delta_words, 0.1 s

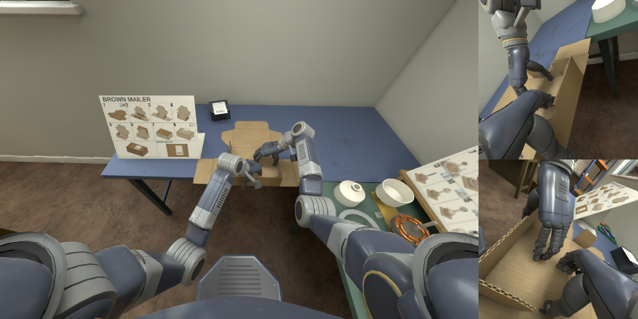R 132 636 463, 0 100 0, -99 0 14, 66, tips 16 6 124, 21 87 125, 4 88 125, -12 89 122, -28 91 109. L 56 633 367, -3 100 -2, -72 -4 -69, 96, tips 15 8 122, 21 -104 125, 5 -105 125, -13 -107 122, -28 -104 102. Base. Head 0 53. Camera 1433, 0 79 61, 100 0 0

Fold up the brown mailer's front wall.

R right 10 up 14 away 4 tipaway 2 ccw 1 tipleft 1 close 8t500508499i500495500m500495500r500492500l500494501 L left 3 down 11 near 1 tipnear 1 tipleft 1 close 1t500500501i500499500m499500500r500501500l500500500 B500500500
